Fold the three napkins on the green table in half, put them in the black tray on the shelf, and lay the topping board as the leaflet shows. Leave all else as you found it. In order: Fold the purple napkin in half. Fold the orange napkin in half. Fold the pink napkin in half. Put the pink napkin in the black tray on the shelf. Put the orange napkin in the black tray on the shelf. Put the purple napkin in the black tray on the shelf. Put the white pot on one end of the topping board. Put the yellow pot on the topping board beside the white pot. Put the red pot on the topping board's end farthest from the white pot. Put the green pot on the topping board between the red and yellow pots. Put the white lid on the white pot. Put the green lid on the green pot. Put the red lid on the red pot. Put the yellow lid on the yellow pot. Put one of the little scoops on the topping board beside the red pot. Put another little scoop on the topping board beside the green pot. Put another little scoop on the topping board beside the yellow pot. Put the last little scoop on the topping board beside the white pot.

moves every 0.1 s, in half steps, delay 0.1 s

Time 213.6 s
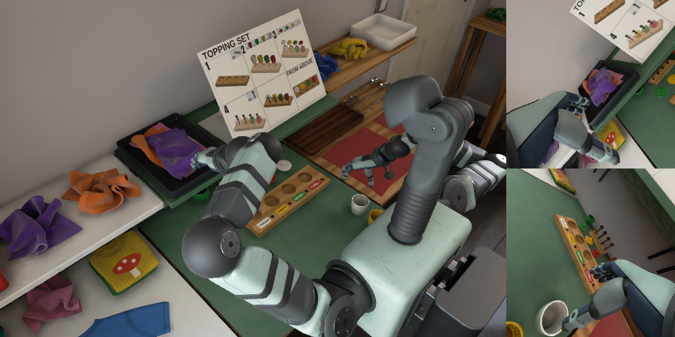C544 R586752499500600500408500540081t513492604i518587605m503587605r490587603e668706462 L475678430488598513568518428081t512510603i518412604m503411605r490411603e484632342

R517536500500490500500m500499500r500499499 L509536480505500503500m500501500
R517534500502492501500e504518483 L506542480505500503500
R517534500502492501500i500500501m500499500e501522484 L507544483505500503500t500499500i500501500m500501500r500501500
R517532500500494500500 L505546486505500503500
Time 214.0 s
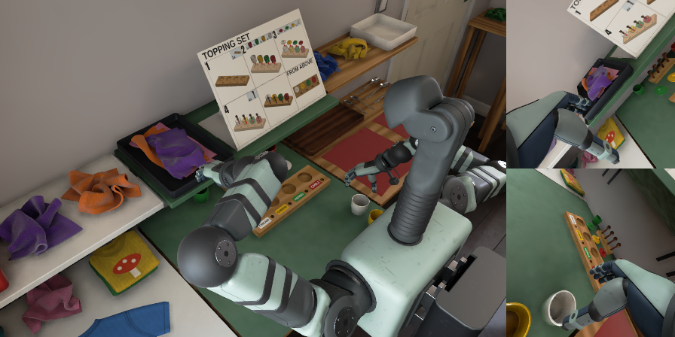C544 R590760500500600500406500533081t513493604i518586605m503586605r490586602e669709458 L477686426485598516567522429081t512508604i518413605m503412605r490412603e482634339

R516530499500494500500 L502542489504500505500
R509518497 L500526493
R504504498 L501510496
hold
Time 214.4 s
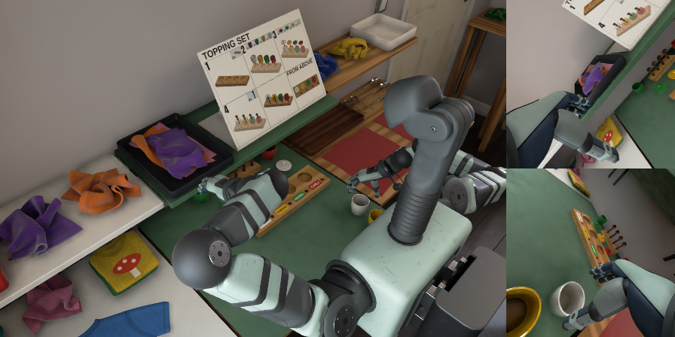C544 R593767500499600500404500529081t513493604i518586605m503586605r490586602e670712456 L478694425482597519566526430081t512508604i518414605m503413605r490413603e480635340

hold
hold
hold
L498498499
hold
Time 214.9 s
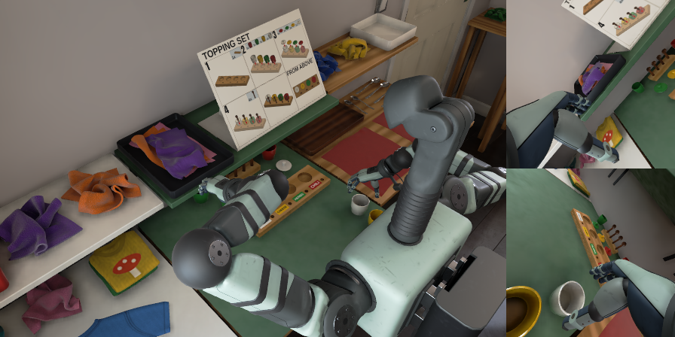C544 R593767500500600500404500529081t513493604i518586605m503586605r490586602e670712456 L478694424482597519566526430081t512508604i518414605m503413605r490413603e480635340

hold
L499500497
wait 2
R498512499
R498526499
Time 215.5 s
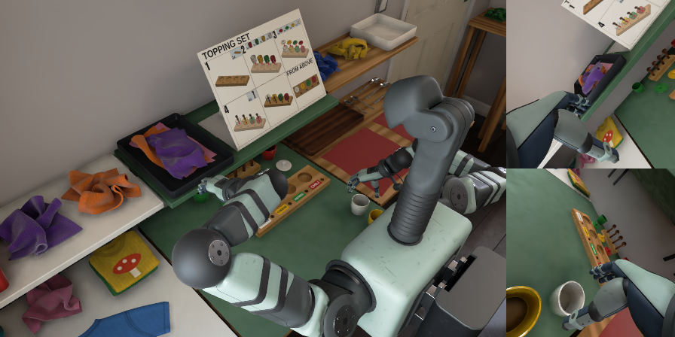C544 R593767500499600500404500529081t513493604i518586605m503586605r490586602e670712456 L478694425482597519566526430081t512508604i518414605m503413605r490413603e480636340

R498530499
R498530499t500501501i500499500r500499500
R498530499
R499530497m500499500
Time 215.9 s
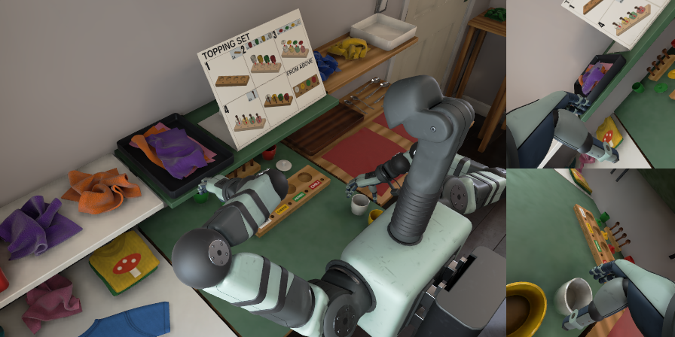C544 R593774501500600500404500529080t513493604i518585605m503586605r490586602e669713456 L478694425482597519566526430081t512508604i518414605m503413605r490413603e480636340

R501530496e496510499
R501530496e494514498
R499516497e496510499
R501506498
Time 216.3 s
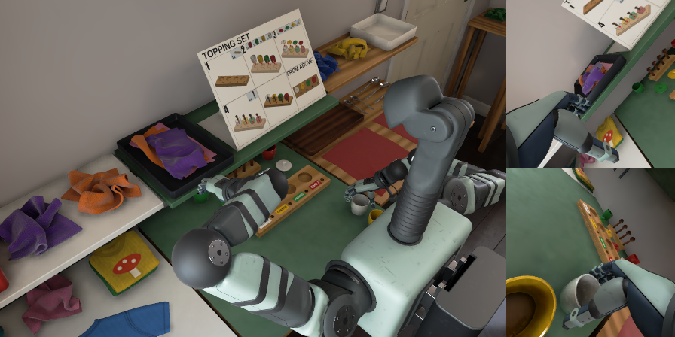C544 R593780501500600500404500529079t513494604i518585605m503585605r490586602e669715456 L478694425482597519566526430081t512508604i518414605m503413605r490413603e480635340

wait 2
Rt500502500i500498500m500498500r499497500
Rt500505500i500495500m500495500r499494500
Rt500508500i500492500m500492500r500491500
Rt500510500i500490500m500490500r500489500
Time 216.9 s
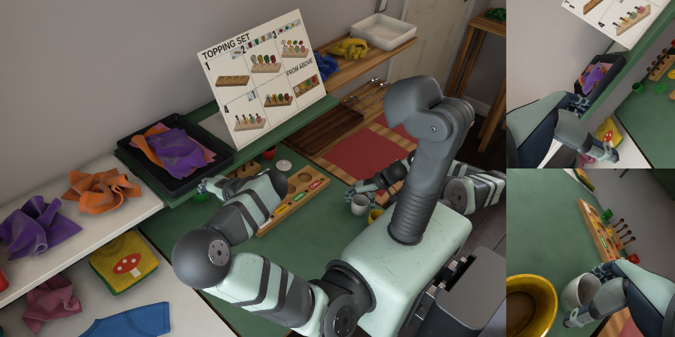C544 R593781501500600500404500529074t513496605i518582605m503583605r489583602e669715456 L478694425482597519566526430081t512508604i518414605m503413605r490413603e480636340

Rt500510500i500490500m500489500r500494500
Rt500505500i500498500m500499500r500495500
Rt500511500i500495500m500498500
Rt500520499i500492500m500496499
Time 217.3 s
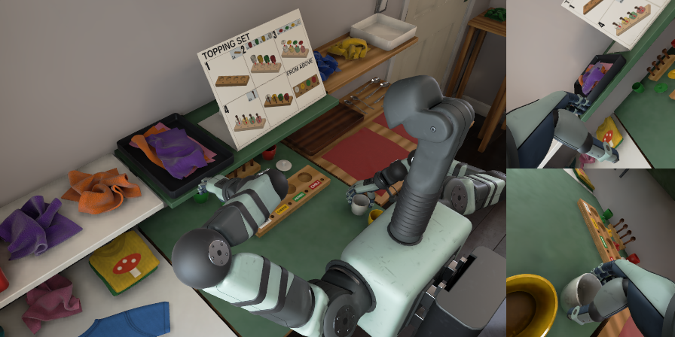C544 R593781501500600500404500529058t513503605i518573605m503574605r489573602e669715456 L478694425482597519566526430081t512508604i518414605m503413605r490413603e480636340

Ri500490500m500494500
Rt501520498i500488499m500492499r500498500
Rm500491499r500497500
hold
Rr500497500
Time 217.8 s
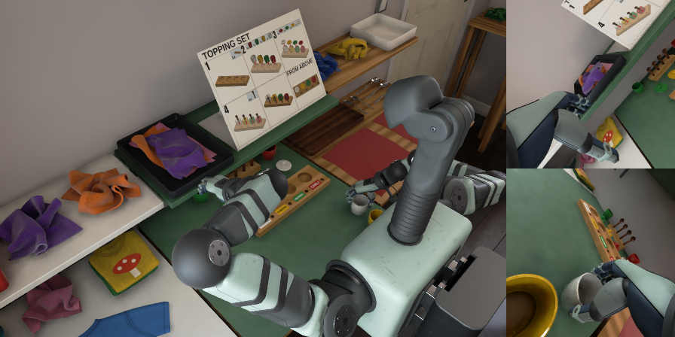C544 R593781501500600500404500529055t513506605i518573605m503575605r489571602e669715455 L478694425482597519566526430081t512508604i518414605m503413605r490413603e480636340

hold
Re502486508
Re503472514
R499496497e504468515
R499484497e503470514
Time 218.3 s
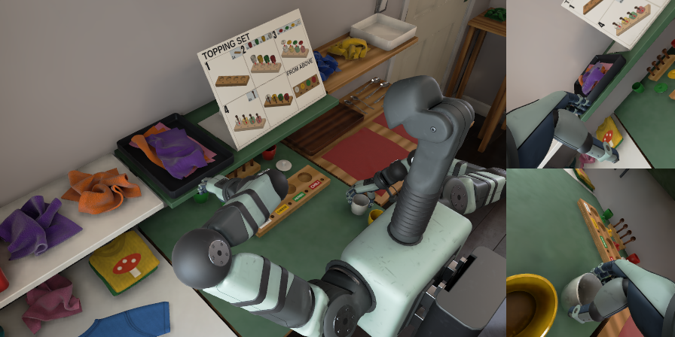C544 R593781501500600500404500529055t513506605i518573605m503574605r489570602e669712457 L478694425482597519566526430081t512508604i518414605m503413605r490413603e480636340

R497468498e504476508
R494462498
R493466495
R488472496
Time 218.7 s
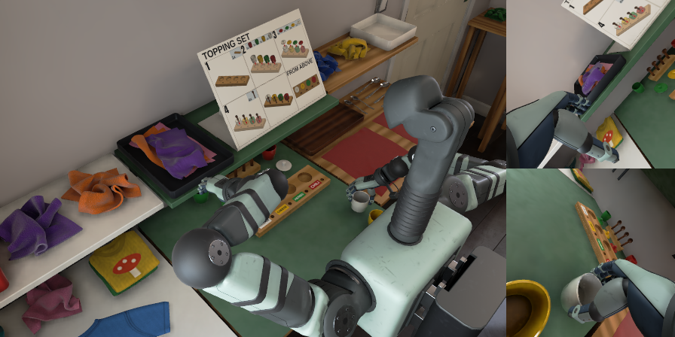C544 R592776501499600500404500529055t513506605i518573605m503574605r489570602e670707458 L478694425482597519566526430081t512508604i518414605m503413605r490413603e480636340

R476478496
R462480495
R446482494
R435484492
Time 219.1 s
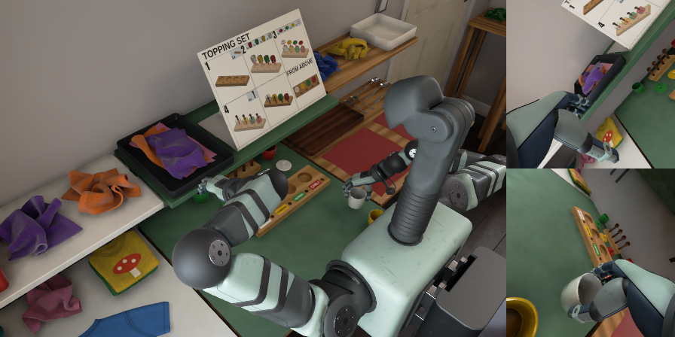C544 R587771500500600500404500529055t513506605i518573605m503574605r489570602e668704462 L478694425482597519566526430081t512508604i518414605m503413605r490413603e480636340

R431486494
R427486493e408374587
R421488492e387392575
R410492486e380428561
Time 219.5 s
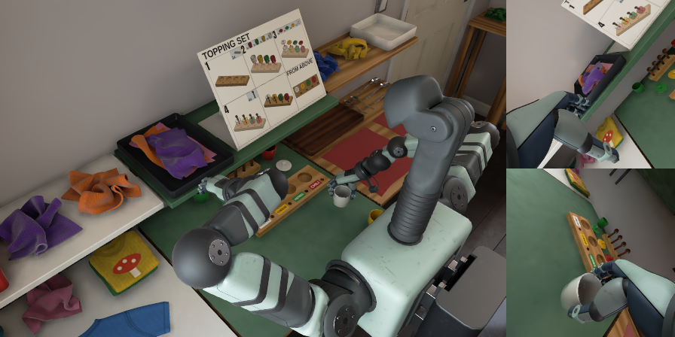C544 R573768500500600500404500529055t513506605i518573605m503574605r489570602e655684478 L478694425482597518566526430081t512508604i518414605m503413605r490413603e480635340

R406490488502500501500e385456547
R411490487e397474533
R417492486e404482523
R423496488e414492516
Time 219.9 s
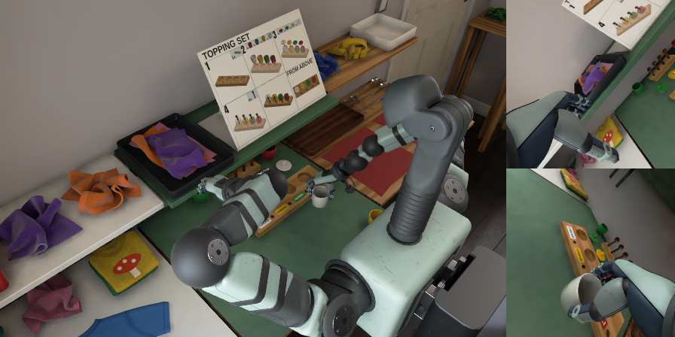C544 R553767497500600500404500529055t513506605i518573605m503574605r489570602e631672489 L477694425482597519566526430081t512508604i518414605m503413605r490413603e480635340

R430496488
R435498489
R436498490
R436500490
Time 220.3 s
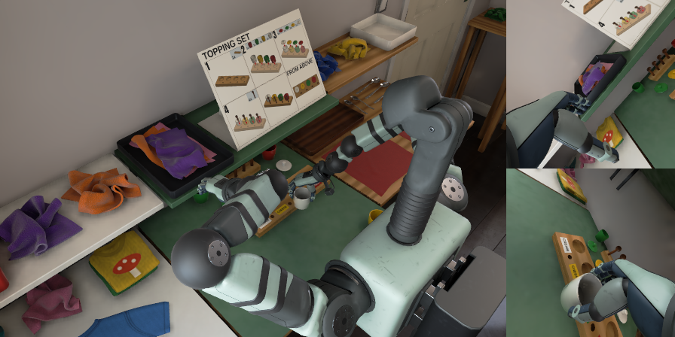C544 R537767495500600500404500529055t513506605i518573605m503574605r489570602e614671491 L478694425482597519566526430081t512508604i518414605m503413605r490413603e481636340

R438500491
R439502490
R439502490
R439504490
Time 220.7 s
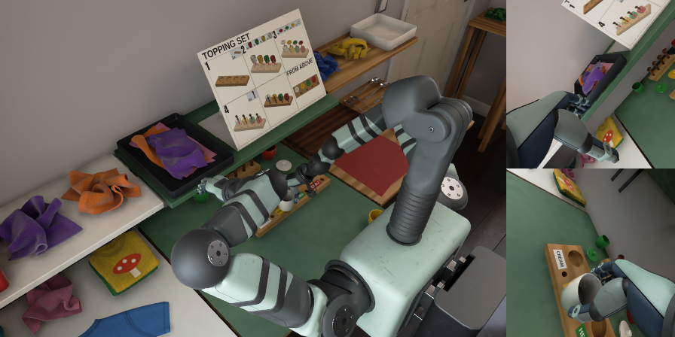C544 R523767493500600500404500529055t513506605i518573605m503574605r489570602e600671490 L477694425482597519566526430081t512508604i518414605m503413605r490413603e481636340

R440504488
R440506488
R442506489
R442508489
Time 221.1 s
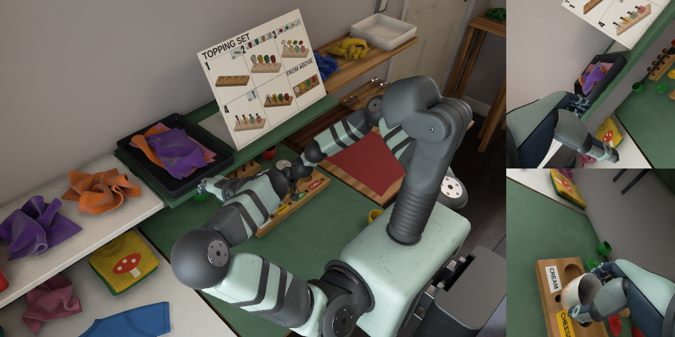C544 R510769491500600500404500529055t513506605i518573605m503574605r489570602e587673488 L477694425482597519566526430081t512508604i518414605m503413605r490413603e481636340

R445510489e453528484
R458508490
R479502495
hold
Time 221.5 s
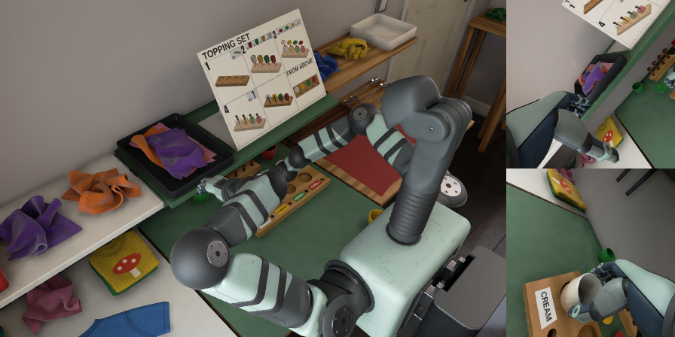C544 R498771488500600500404500529055t513506605i518573605m503574605r489570602e577678484 L477694425482597519566526430081t512508604i518414605m503413605r490413603e481635340

Ri499489500r501497500
hold
hold
hold
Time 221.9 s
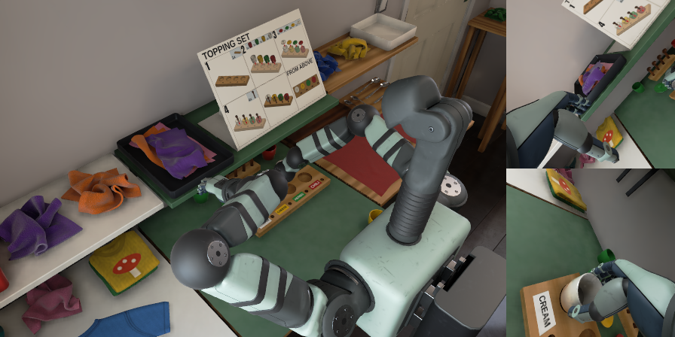C544 R498771488500600500404500529055t513506605i518573605m503574605r490570602e577678484 L477694424482597519566526430081t512508604i518414605m503413605r490413603e481635340

R502498501
R504498501
hold
R503498499
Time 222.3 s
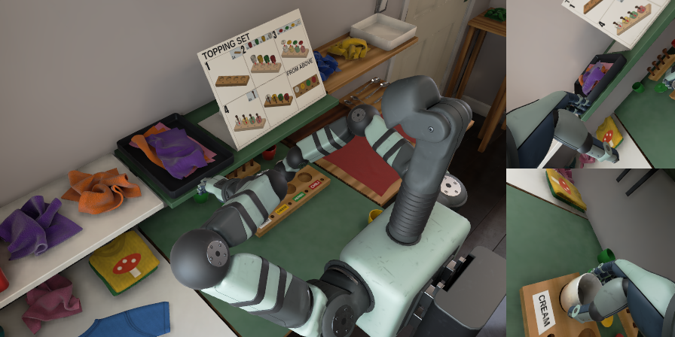C544 R498771489500600500404500529055t513506605i517573605m503574605r490570602e577678484 L477694425482597519566526430081t512508604i518414605m503413605r490413603e481635340

hold
hold
R498502499
R496504502
R496506502
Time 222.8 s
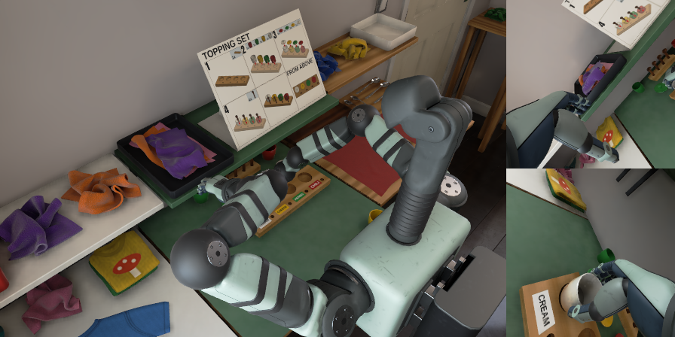C544 R498771489500600500404500529055t513506605i517573605m503574605r490570602e577678484 L477694425482597519566526430081t512508604i518414605m503413605r490413603e481635340

R499506502
R500506500t499520497m501493499r500498500
R500506500
R503506499
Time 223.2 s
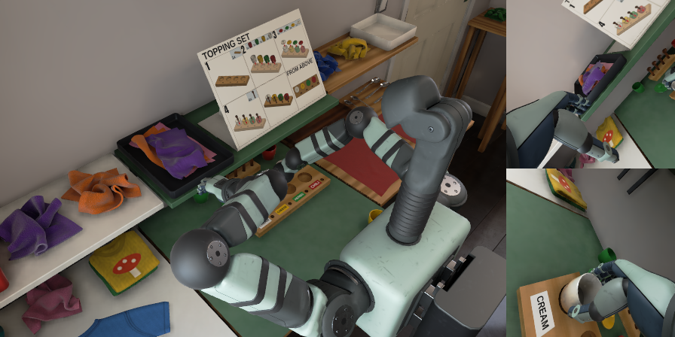C544 R497773489500600500404500529055t513506605i517573605m503574605r490570602e576680484 L477694425482597519566526430081t512508604i518414605m503413605r490413603e481635340

R503506499
R503506499
R503506499
hold
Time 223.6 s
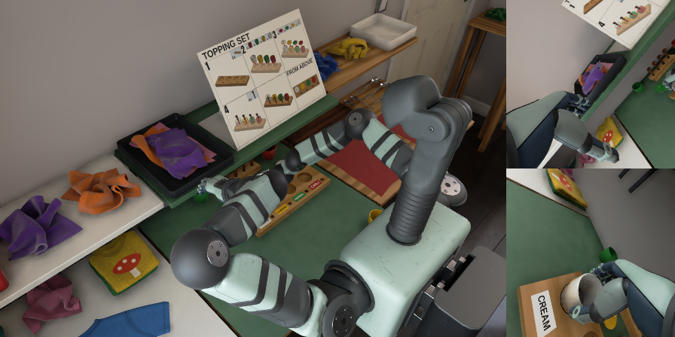C544 R497775489500600500404500529055t513506604i517572606m504574605r490570602e575681484 L477694425482597519566526430081t512508604i518414605m503413605r490413603e481635340

hold
R501498498t501521498
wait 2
R502502497
R502506497
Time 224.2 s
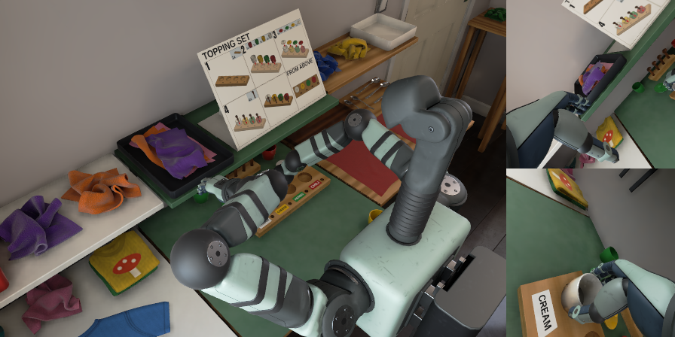C544 R497775489500600500404500529055t513506604i517572606m504574605r490570602e575681484 L477694425482597519566526430081t512508604i518414605m503413605r490413603e481635340

R501510498
R501508498
R503504499
hold
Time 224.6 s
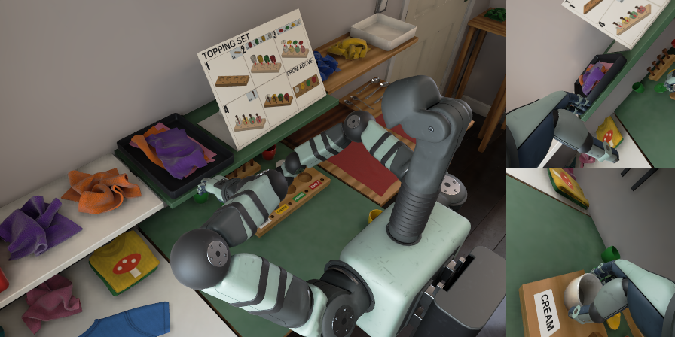C544 R497777489500600500404500529055t513505604i517572606m504574605r490570602e575683483 L477694425482597519566526430081t512508604i518414605m503413605r490413603e481635340

hold
Rt501517499i499491500m500494500
R503500499t500506500i500497500m500498500r500499500
Rt500499500i500501500m500501500r500501500
hold
Ri500501500m500501500r500501500
R502498497t500499500i500501500m500501500r500502500
Rt500498500i500503500m500503500r500503500
